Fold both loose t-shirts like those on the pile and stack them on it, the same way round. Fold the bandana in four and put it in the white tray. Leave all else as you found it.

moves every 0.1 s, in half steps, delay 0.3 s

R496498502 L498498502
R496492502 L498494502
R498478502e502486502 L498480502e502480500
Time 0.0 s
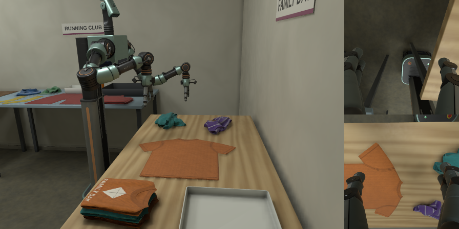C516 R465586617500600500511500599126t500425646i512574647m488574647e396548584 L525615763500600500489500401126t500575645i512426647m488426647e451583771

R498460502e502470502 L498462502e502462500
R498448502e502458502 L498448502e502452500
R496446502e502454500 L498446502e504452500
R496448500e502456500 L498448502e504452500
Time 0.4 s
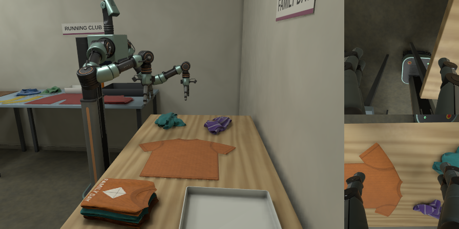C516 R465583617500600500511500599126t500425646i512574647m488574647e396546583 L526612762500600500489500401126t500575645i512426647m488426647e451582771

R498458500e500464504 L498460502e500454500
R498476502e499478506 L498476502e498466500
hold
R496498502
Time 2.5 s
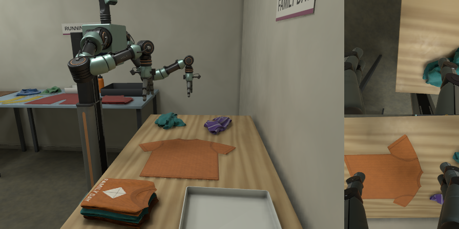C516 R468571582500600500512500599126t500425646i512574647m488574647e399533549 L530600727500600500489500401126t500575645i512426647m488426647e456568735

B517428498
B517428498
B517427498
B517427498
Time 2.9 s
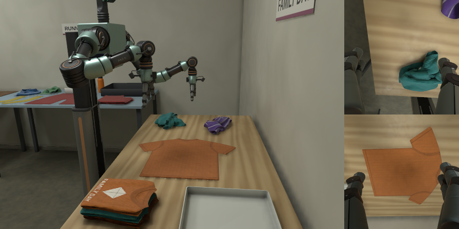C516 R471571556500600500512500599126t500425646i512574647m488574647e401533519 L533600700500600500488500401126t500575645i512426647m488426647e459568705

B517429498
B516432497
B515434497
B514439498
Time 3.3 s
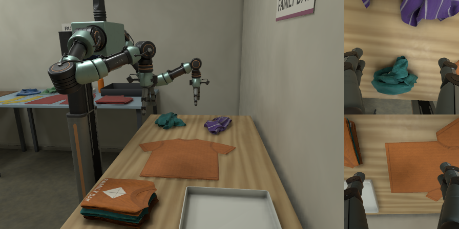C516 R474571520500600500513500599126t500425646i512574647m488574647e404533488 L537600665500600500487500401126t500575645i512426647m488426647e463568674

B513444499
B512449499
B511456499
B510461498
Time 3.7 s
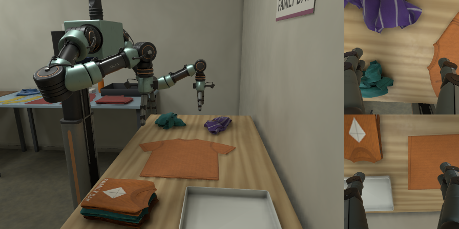C516 R476571491500600500514500599126t500425646i512574647m488574647e406533460 L540600635500600501487500401126t500575645i512426647m488426647e466568646

B508467499
B505475499
B504482500
B503489500
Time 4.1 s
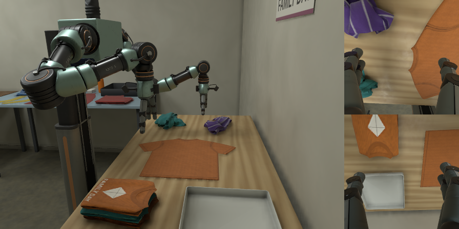C516 R477571473500600500514500599126t500425646i512574647m488574647e407533440 L542600617500600500486500401126t500575645i512426647m488426647e468568626

hold
hold
hold
hold
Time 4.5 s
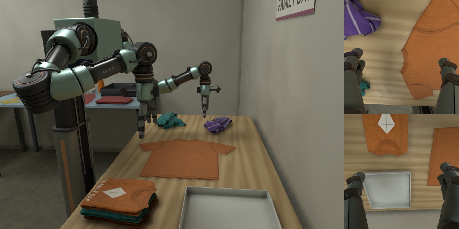C516 R478571463500600500514500599126t500425646i512574647m488574647e408533432 L543600606500600500486500401126t500575645i512426647m488426647e469568617

hold
hold
R498492500e502498502 L498492502e502492500
R498476504e502484502 L498478504e502478500
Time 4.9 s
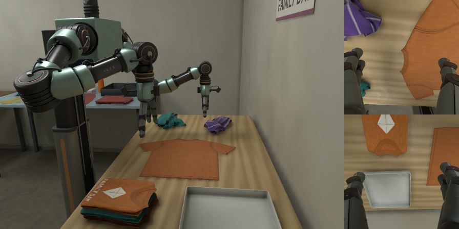C516 R478571463500600500514500599126t500425646i512574647m488574647e408533432 L543600607500600500486500401126t500575645i512426647m488426647e469568617

R498460504e502468502 L498462504e502462500
R496452504e502460502 L498454504e502454500
R496458502e502464502 L498458502e502456500
R496474502e502480502 L498474502e502472500
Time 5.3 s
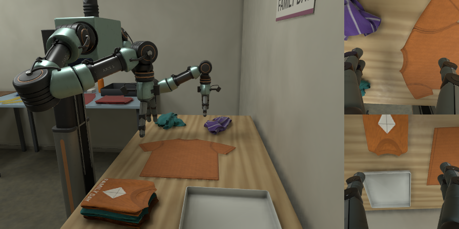C516 R478569463500600500514500599126t500425646i512574647m488574647e408531432 L543598606500600500486500401126t500575645i512426647m488426647e469566617

hold
hold
hold
hold
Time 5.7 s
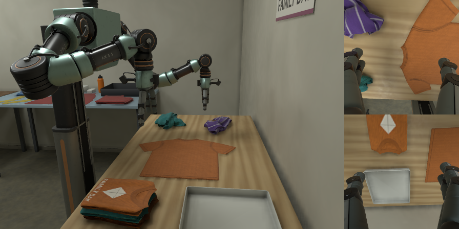C516 R478561463500600500514500599126t500425646i512574647m488574647e408523432 L543590606500600500486500401126t500575645i512426647m488426647e469558617

hold
B498496500
B493485498
B487473496
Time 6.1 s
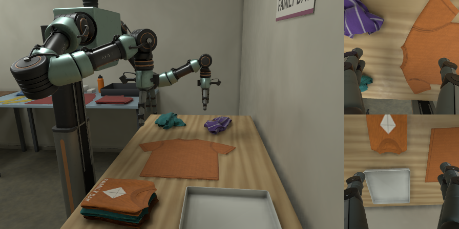C516 R478561463500600500514500599126t500425646i512574647m488574647e408523432 L543590606500600500486500401126t500575645i512426647m488426647e469558617

B484467496
B486471497
B493485498
hold
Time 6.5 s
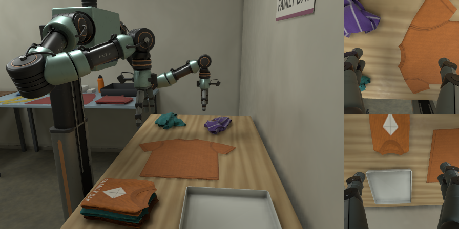C516 R476561460499600499514501599126t500425646i512574647m488574647e404523427 L541591603499600500486499401126t500575645i512426647m488426647e466558612

hold
hold
hold
hold
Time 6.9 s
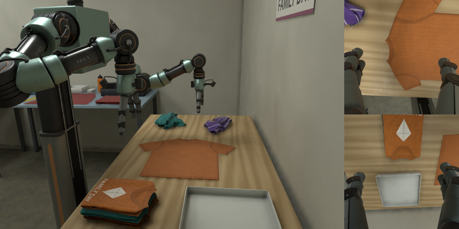C516 R467562447500600501515499599126t500425646i512574647m488574647e399524420 L534589590501600501485501401126t500575645i512426647m488426647e462558604

hold
hold
hold
hold
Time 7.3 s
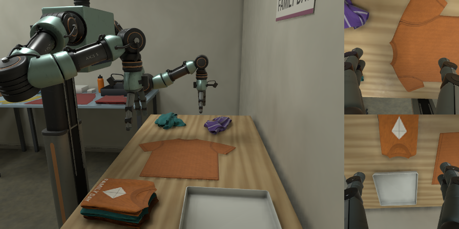C516 R470561452500600500515500599126t500425646i512574647m488574647e399523420 L537590594500600500485500401126t500575645i512426647m488426647e462558605

hold
R500506504502504498500t500502501i500498501m500498501 L490506499498506500500t500498501i500502501m500502501
R502516504504510496500t500508503i500494502m500494502 L481514494498512500500t500492503i500506502m500506502
R505522509504514496500t500505500i500495500m500495500 L477520493498514500500t500496501i500502501m500502501
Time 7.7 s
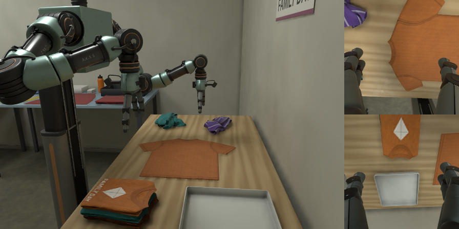C516 R469561450500600500515500599126t500425646i512574647m488574647e399524420 L536590593500600500485500401126t500575645i512426647m488426647e462558605

R509522511504514496500t500503499i500497499m500497499 L478522498498516500500t500492503i500506502m500506502
R510524515506516497500t500500498i500499499m500499499 L476526499498518500500t500501498i500500499m500500499
R510528515506518497500t500502499i500497499m500497499 L476526499498520500500t500500498i500502499m500502499
R510530517506518497500t500503500i500496500m500496500 L472528497496520500500
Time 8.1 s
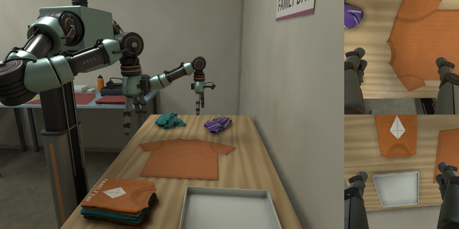C516 R470564451501600502521497598122t500430647i512569648m488569648e398526422 L534593592500600499479499402124t500570647i512429648m488429648e459560604

R508532517506518497500t500504500 L468528497496522502500t500498499i500502499m500502499
R508534519506520497500t500504500i500496500m500496500 L464530496496522500500t500496499i500503499m500503499
R508536521506522497500i500496500m500496500 L464530494496524500500t500496500i500504500m500504500
R508536521508524497500t500503500i500496500m500496500 L464532496496524500500t500497500i500504500m500504500
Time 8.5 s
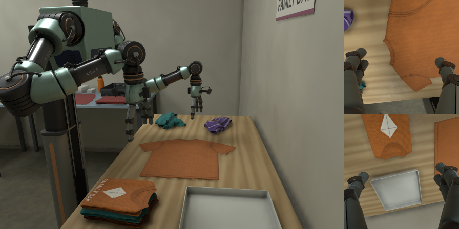C516 R473570454504600507532492594116t500432646i512566647m488566647e398535426 L529599591500600497465498406121t500569646i512432647m488432647e453563605

R508538523508524499500t500502500i500496500m500496500 L462530496496524500500t500497500i500504500m500504500
R507540525508524499500t500503500i500496500m500496500 L460530496496524500500i500504500m500504500
R505540527508524499500t500506500i500496500m500496500 L458528496496526500500t500494500i500504500m500504500
R505540527508526501500t500503500i500496500m500496500 L456528495496526500500t500497500i500504500m500504500
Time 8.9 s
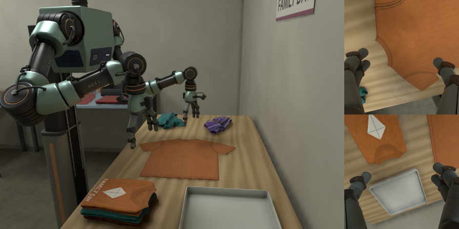C516 R475577458507599510544488589108t500436646i512562647m488562647e397543433 L523604590499600495452495412113t500565645i512435647m488435647e446566605

R503540528508526501500t500506500i500496500m500496500 L456528495496526500500t500494500i500504500m500504500
R503542530508528501500t500502500i500496500m500496500 L454530497494528497500t500498500i500504500m500504500
R501542532508528503500t500506500i500496500m500496500 L454528497494528497500t500494500i500504500m500504500
R498542534508526503500t500507500i500496500m500496500 L452526497494526497500t500498500i500504500m500504500
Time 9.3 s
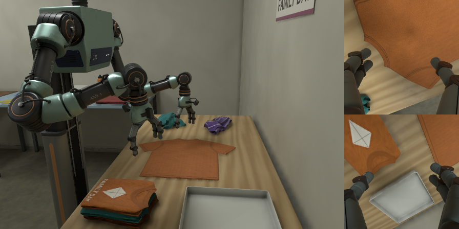C516 R477587463510598516561482577098t500442646i512557647m488557647e396552442 L513612589498600493435493424103t500560646i512440647m488440647e437569605

R498542536508526503500i500496500m500496500 L452524497494526497500t500494500i500504500m500504500
R496544538508528505500t500507500i500496500m500496500 L450522497496526500500t500499500i500504500m500504500
R494542538507528507500t500504500i500496500m500496500 L450520497496526498500t500494500i500505500m500505500
R494540538508526505500t500506500i500496500m500496500 L452520497494526497500t500499500i500505500m500505500
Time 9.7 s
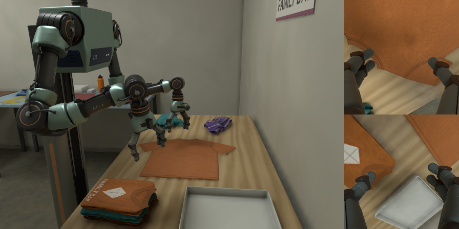C516 R478595469511598519574479564091t500445646i512553647m488553647e395559453 L505617588498599490423492437095t500556646i512444647m488444647e427570605

R492538539508526505500t500503500i500495500m500495500 L452518497494526497500t500494500i500505500m500505500
R490538541507526507500t500505500i500495500m500495500 L452516499494526497500t500498500i500505500m500505500
R489536543505524507500i500495500m500495500 L452514499496524498500t500494500i500505500m500505500
R489534543505524509500t500506500i500495500m500495500 L454514499496524498500t500498500i500505500m500505500
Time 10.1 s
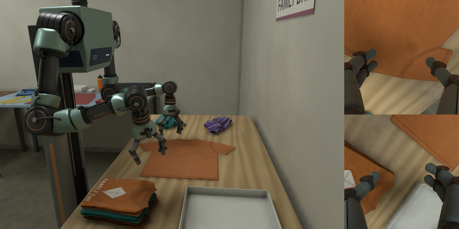C516 R477605478512597523587479545078t500453646i512548647m488548647e393565465 L494622586497599486411491455085t500551646i512450647m488450647e417571605

R489532543505524509500t500504500i500495500m500495500 L456510499494524495500t500494500i500505500m500505500
R489532543505524509500t500504500i500495500m500495500 L454510499494524495500t500498500i500505500m500505500
R487530543505522507500t500505500i500495500m500495500 L456508499496522496500t500494500i500505500m500505500
R486526541505520509500i500495500m500495500 L458506498496520498500t500497500i500505500m500505500
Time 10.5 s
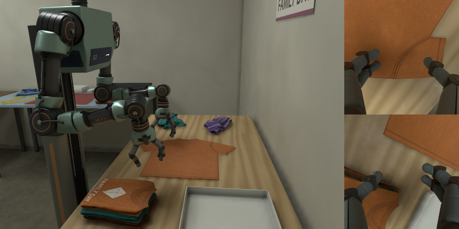C516 R475613485511596525594482530069t500457646i512543647m488543647e390569477 L486625586497599484405492470076t500548646i512455647m488455647e408570606

R486524541505520509500t500505500i500495500m500495500 L460504500496520498500t500496500i500505500m500505500
R486522541505520509500t500505500i500495500m500495500 L460504500496520498500t500495500i500504500m500504500
R486520541505518509500t500506500i500495500m500495500 L464504500496518496500i500505500m500505500
R486518539503516508500t500506500i500495500m500495500 L466504500496516496500t500495500i500504500m500504500
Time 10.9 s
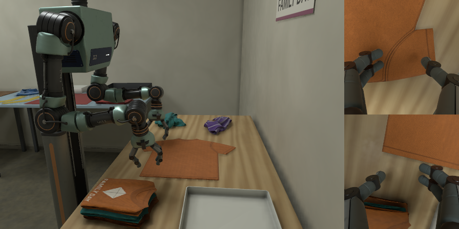C516 R473620495509596527599488511057t500464646i512537647m488537647e389570489 L476628585497598481401494488065t500543646i512461647m488461647e399568606

R488516535503514506500t500506500i500495500m500495500 L468502501496516498500t500495500i500505500m500505500
R488514535503514506500i500495500m500495500 L470500501498514498500t500495500i500504500m500504500
R488514533503514506500t500506500i500494500m500494500 L472500501498514496500t500495500i500505500m500505500
R489512529501512506500i500494500m500494500 L474500499498512496500t500495500i500504500m500504500
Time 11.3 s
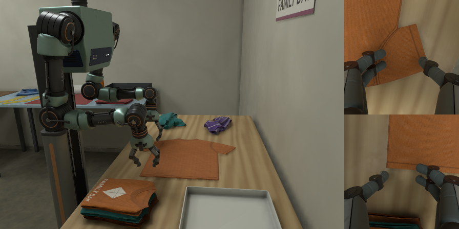C516 R470625503507595529600494498045t500470646i512532647m488532647e388570499 L468629585497598479400497502055t500538646i512466647m488466647e391566606

R491508525501510506500i500494500m500494500 L478498500498510498500t500495499i500504499m500504499
R494502515t500506498i500496499m500496499 L488498501498506500500t500487497i500510498m500510498
Rt500500499i500498500m500498500 Lt500497499i500503499m500503499
Rt500499500 Lt500501501i500499501m500499501
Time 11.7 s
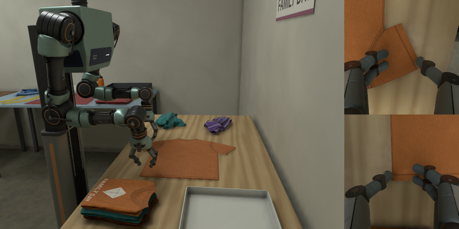C516 R468628510505595531599499488033t500476646i512526647m488526647e387569507 L462629585497598478401499512045t500532646i512470647m488470647e386564606

hold
hold
hold
L498498500i500499500m500499500
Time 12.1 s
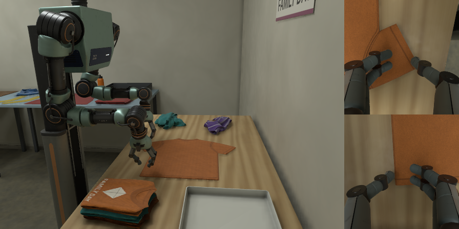C516 R467628512504595531599500485026t500479645i512522646m488522646e387568509 L461629585496597477401500515031t500525644i512476646m488476646e385563607

R498498500 L496498500
hold
hold
hold
R498504498t500498500i500502500m500502500 L500510498498500496500
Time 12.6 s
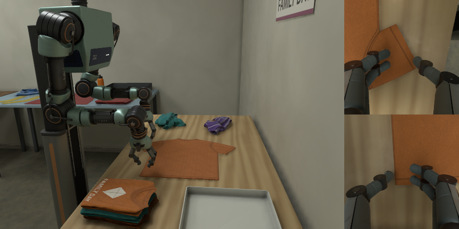C516 R467628512504595531599500486028t500477646i512522647m488522647e387568509 L461629585496597477401500515039t500529646i512472647m488472647e384563606

R498508496 L500520498497500492500
R499514494503502492500 L498524498495500489500
R501518494504502484500 L498522498495500489500
R499526492504500480500 L500518498495502491500
R499530492504500478500 L498516500495502491500
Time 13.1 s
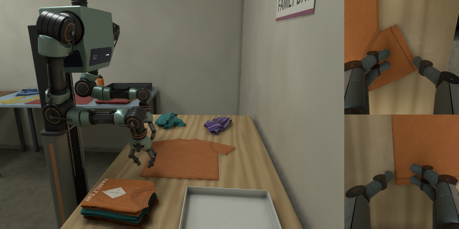C516 R467629512504595531599500486031t500476646i512523647m488523647e387568508 L461631585499597476401502515040t500529646i512472647m488472647e383563607

R499526494 L500514502
R500516498501500494500 L500510500
R500508500 L502508500
R500506500 L500506500
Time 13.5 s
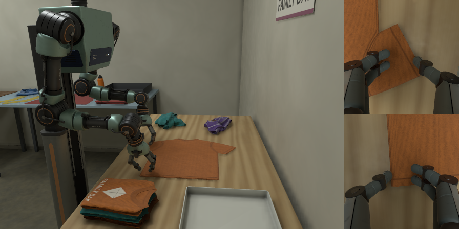C516 R467635510516593534598488485032t500475646i512524647m488524647e381568504 L461635584505596473402509515040t500529646i512472647m488472647e381562610

hold
R500506500t500501500i500499500m500499500 L500506500t500497500i500503500m500503500
R502506500t500504499i500496499m500496499 L502506500500500498500t500493498i500506498m500506498
R504504500498500498500t500509498i500492498m500492498 L504506498500500496500t500485496i500512497m500512497
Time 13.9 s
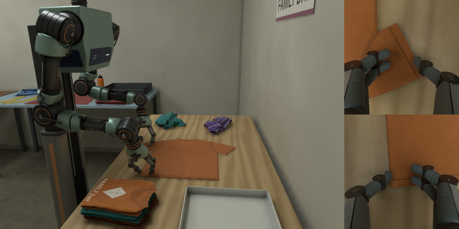C516 R468637510519592534598486485032t500475645i512524647m488524647e380567503 L461637584506596472402510515040t500529646i512472647m488472647e381562610

R506504499498500496500t500516495i500487496m500487496 L508504499t500477491i500518494m500518494
R506504499499500494500t500517494i500487496m500487496 L508502499498500496500t500478491i500518494m500518494
R504500498t500516493i500486495m500486495 L508500499498500496500t500485494i500513496m500513496
R502498500498500496500t500506499i500494499m500493499 L504498500498500496500t500498502i500504501m500504501
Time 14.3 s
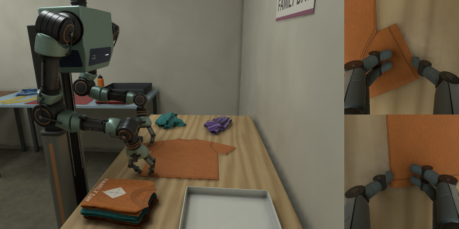C516 R468637510519592534598486485026t500478644i512521646m488521646e380568503 L461637584506596472402511515029t500523644i512477646m488477646e381562610

R502498500499500494500t500497503i500500502m500500502 L502498500501500494500t500506505i500497503m500498503
R502500500501500494500m500501502 L502498500501500494500
R504500498501500494500t500497503m500500501 L504498498499500494500t500503503i500499501m500500501
R504500498t500500501i500499500m500499500 L504500498499500494500t500500501i500501501
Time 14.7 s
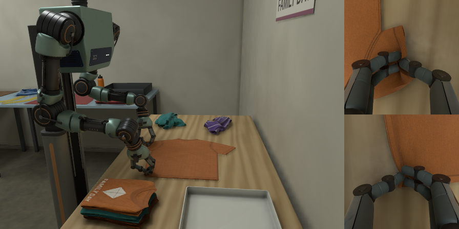C516 R469637510521592533597483485000t500495639i512508642m488509642e380567503 L463638584508596472402513515000t500505637i512492641m488491641e381562610

R504500500498500498500t500502500m500499500 L504500498499500492500t500497500i500503500m500502500
R506500501t500503499i500497499m500498500 L504500498499500492500t500496499i500504500m500503500
R506500499t500504499i500496499m500497500 L504498498t500496499i500504499m500503500
Rt500504499m500497500 L504500498t500496499m500504499
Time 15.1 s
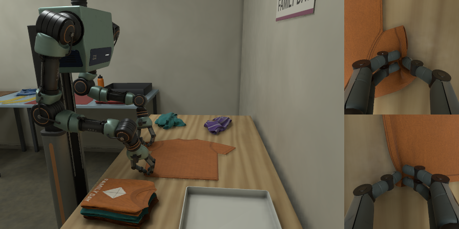C516 R470637510525591533597479485000t500491642i512509644m488508644e379567503 L464637584513595471403518515003t500510642i512490644m488490644e380561610

Li500503499
R502500500t500504499i500497500m500496500 L502500500m500503500
Rt500507497i500495499m500494498 Lt500497499
R500500500t500510495i500493497m500491496 Lt500496499i500503499m500504499
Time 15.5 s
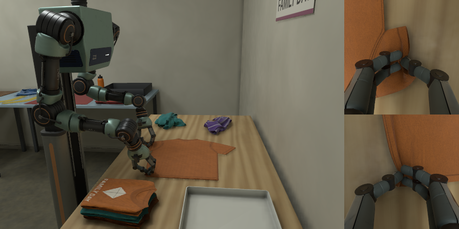C516 R471637509526591533596478485000t500494642i512506644m488507644e379567503 L465637584517594471404522515000t500507642i512493644m488493644e379560610

Rt500513493i500491496m500489495 Li500504499
Rt500514492i500490495m500487494 L502500500t500495498
Rt500508497i500495499m500491497 Lt500494497i500505498m500505498
Rt500507497i500494498 L500500500t500491496i500507497m500507497
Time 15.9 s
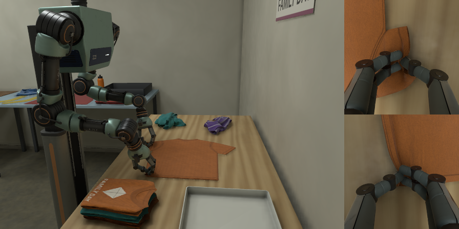C516 R471637509526591533596478485000t500496642i512503643m488506644e379567503 L465637584517594471404522515000t500506642i512493644m488493645e379561610

Rt500510495i500493497m500489495 Lt500495498i500504499m500504499
Rt500513493i500490495m500486494
Rt500515491i500488494m500484492
Lt500493497i500506498m500506498
Rt500515491 Lt500491496i500508497m500508497
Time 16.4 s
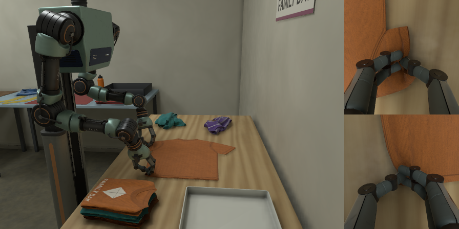C516 R471637509526591533596478485000t500498641i512502644m488505645e379567503 L465637584517594471404522515000t500506642i512493644m488493645e380561610

Lt500488494i500510496m500510496
Lt500486493i500512495m500512495
L500500500t500483490i500514493m500515493
R500498500 L500494500t500482489i500515492m500516492
R500492500 L502486500
R500488500 L502482498t500484492i500513494m500514494
R500488500t500510495i500493497m500488495 L500480498t500490495i500509496m500509496
R502488500t500504498i500498499m500493497 L500480500t500494498i500505498m500505498
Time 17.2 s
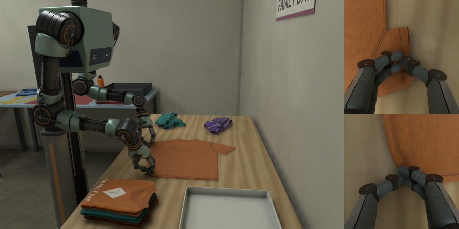C516 R471637509526591533596478485000t500499641i512500643m488505645e379567503 L465637584517594471404522515000t500505643i512494645m488494645e379561610

R502488500t500503499i500499500m500494498 L502480500
R502488500i500498499 L502482500
R500488500 L502482500m500506498
Rt500504498m500493497
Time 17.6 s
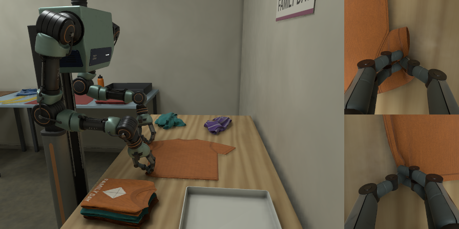C516 R471635509525591533596478485000t500498642i512501644m488505645e379567503 L465633584516594471404522515000t500505643i512494645m488494645e379560610

L500494500
hold
hold
hold
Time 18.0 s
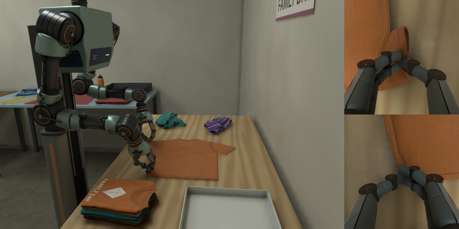C516 R471633509526591533596478485000t500498642i512502644m488505645e379567503 L466630584517594471404522515000t500505643i512494645m488494646e379560609

R502496500500500502500 L502492500500500502500
R502492500499500506500 L506484499502500504500
R504490500501498508500 L512478497503500506500
R506490499501498508500 L514476498503502508500
R508490497499498510500 L518472498503502510500
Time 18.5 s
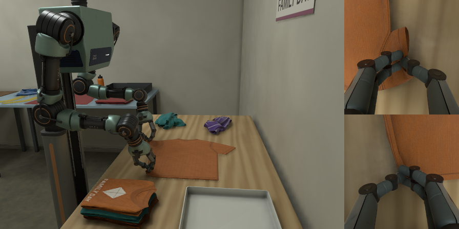C516 R471633509525591533597479485000t500498642i512502644m488505645e380567503 L466629584516594471403521515000t500505643i512494645m488494646e379560609

R510490499499498510500 L523470496505502511500
R512490501501498510500 L529472495505500513500
R514490500501498512500 L535474494505500513500
R518490498499498512500 L541474492505502513500
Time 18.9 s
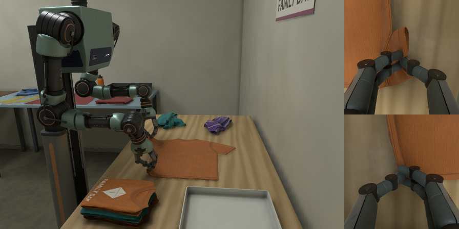C516 R473631509518593533598486486000t500498642i512502644m488505645e384568503 L469624583510596473402514516000t500505643i512494645m488494646e384563607

R521490496499498512500 L545476491505502513500
R523492496500498514500 L553480492504502515500
R523494496500498514500 L555484492504502515500
R525494497499496514500 L559488492506502515500i500506497
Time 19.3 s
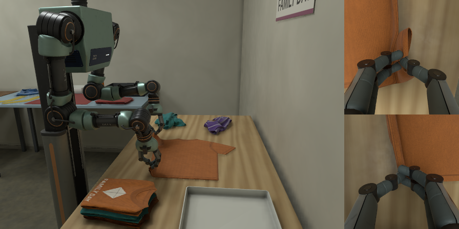C516 R476629509510594533599494488000t500498642i512502644m488505645e391570503 L477618582501597476402505517000t500505643i512494645m488494646e396567603

R524496499499496512500 L559494490507502513500
R526498497499498512500 L563500491505502513500
R525500497500498514500 L559506490505502513500
R525502497500498514500 L557510490504502515500
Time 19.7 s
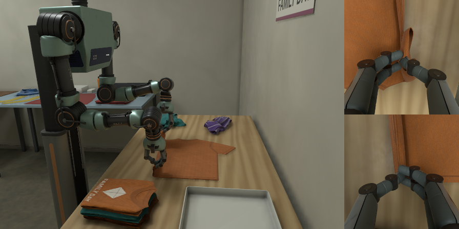C516 R481628508500595532599504490000t500498642i512502644m488505645e401571501 L489616580490598481402494519000t500505643i512494645m488494646e414570601

R525504497501498512500 L555516490504502515500
R523506496499498512500 L553522492505502513500
R520508498499498512500 L549526493505500511500
R516508500499498512500 L543528495505500511500t500491496i500508497m500508497
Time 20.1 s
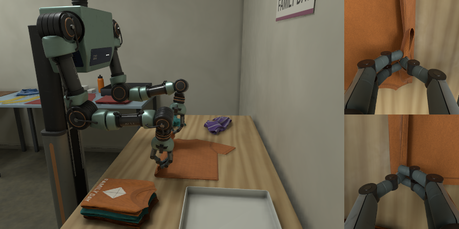C516 R487628507490594533599513491000t500498642i512502644m488505645e412570500 L501618578479597484404483520000t500505643i512494645m488494646e433569600

R514508498499498512500 L537528494505502511500t500492497i500507497
R512508497499498510500 L529528495505502511500t500490495i500509496m500509496
R510508497501498510500 L525530495505502511500t500487493i500512494m500512494
R506508499501498508500 L519530496503500508500t500488494i500511495m500511495
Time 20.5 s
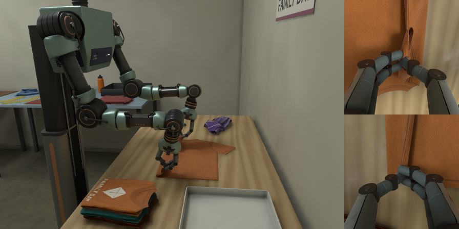C516 R491630507481593532597522493000t500498642i512502644m488505645e422568498 L511624577470595488406473520000t500505643i512494645m488494646e449564599

R504508500499498508500 L514526498503500508500t500492496i500508496m500508496
R504506500499498508500 L508524499503500506500t500493497i500507497m500507497
R502504500499498506500 L506520499502502504500t500492496i500508496m500508496
R500502500 Lt500493497i500507497m500507497
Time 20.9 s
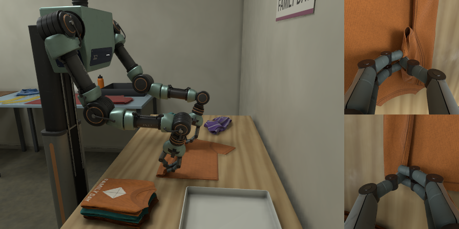C516 R493633506474591532595529494000t500498642i512502644m488505645e429566497 L517630576463592491408465520000t500505643i512494646m488494646e461558597

L498500502500500502500
R498498502500500500500 L496498502
hold
L498498500500500498500
